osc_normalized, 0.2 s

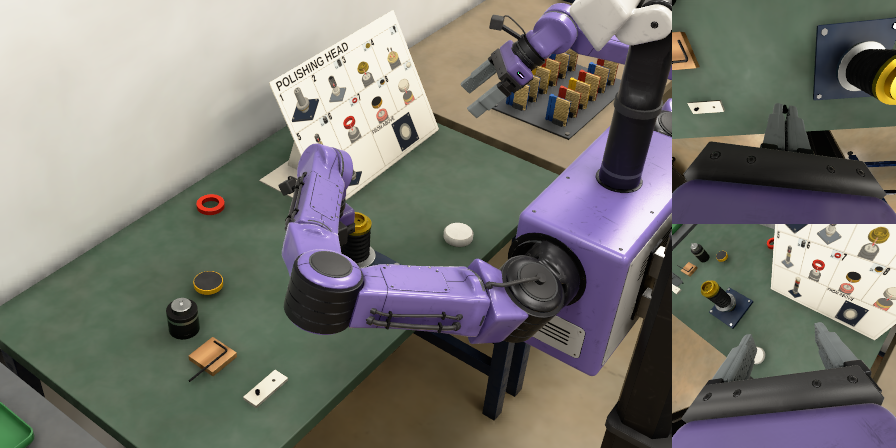R 452 -260 256, 54 46 -71, 64 -77 0, 82. L 455 205 128, 0 1 -100, -28 -96 -1, 7. Base. Camera -301 1155 1215, 47 -61 -63, -79 -62 1

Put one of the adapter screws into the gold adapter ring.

[0.000, 0.000, 0.000, 0.000, 0.000, 0.000, -0.75, 0.058, -0.269, 0.115, 0.000, -0.005, 0.063, 1.00, 0.000, 0.000, 0.000]
